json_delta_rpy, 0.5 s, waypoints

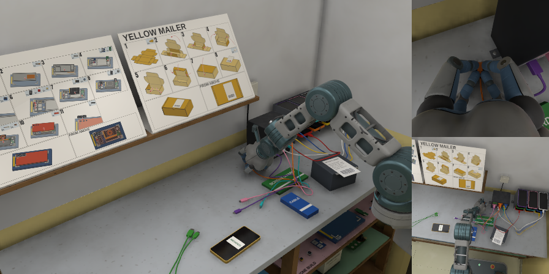R 109 -692 21, -28 -65 -70, -45 74 -50, 13, tips 0 -17 157, 17 0 157, 0 14 156, -14 0 156. Base. Camera 1111 219 854, -57 -67 -47, -76 65 -1

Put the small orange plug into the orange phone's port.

{"arm": {"position": {"x": -0.1, "y": 0.8, "z": -4.2}, "rotation": {"roll": 0.3, "pitch": -0.1, "yaw": 0.0}, "grip": 0.13, "thumb": {"thumb_x": 0.0, "thumb_y": -0.4, "thumb_z": 0.2}, "index": {"index_x": 0.4, "index_y": 0.0, "index_z": 0.2}, "middle": {"middle_x": 0.0, "middle_y": 7.7, "middle_z": 2.9}, "ring": {"ring_x": -7.9, "ring_y": 0.0, "ring_z": 4.2}}, "base": {"forward": 0.1, "left": 0.0, "turn_left": 0.0}}
